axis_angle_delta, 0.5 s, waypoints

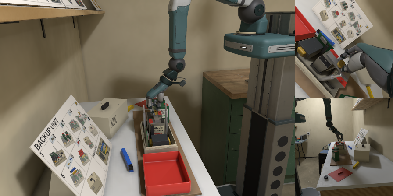R 533 25 145, 0 -2 -100, 100 6 0, 1, tips 2 36 125, 28 60 126, 7 44 71. Camera 785 1007 587, -20 -92 -35, -97 23 -5

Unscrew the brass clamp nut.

position: 0.0 0.0 -0.1; rotation: -0.30 0.72 0.63 0.1; gripper: 1.4; thumb: 0.7 -0.9 0.0; index: -0.7 1.0 0.0; middle: 0.0 0.0 0.0
